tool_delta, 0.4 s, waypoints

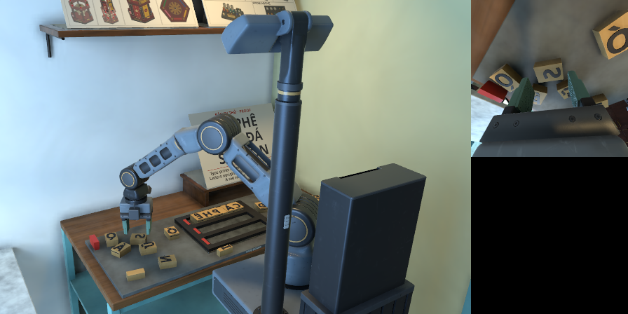R -292 724 1236, 0 100 1, 100 0 3, 60. Base. Camera 790, 1 35 94, 100 -4 0

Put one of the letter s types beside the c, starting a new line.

R501501526500500499500 B500500500
